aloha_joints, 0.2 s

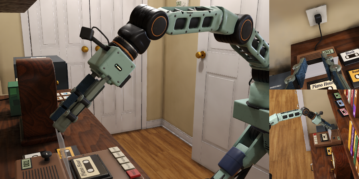R joints -18 57 -6 35 -12 44 23, 875 190 177, 72 -1 -70, 0 -100 0, 40. Torso joints 231. Camera 951 732 367, -40 -89 -24, -91 41 0
[-0.320, 0.998, -0.096, 0.618, -0.202, 0.765, 0.393, 0.29, 0.231]

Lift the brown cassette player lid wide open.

[-0.321, 0.996, -0.098, 0.621, -0.203, 0.761, 0.395, 0.40, 0.231]
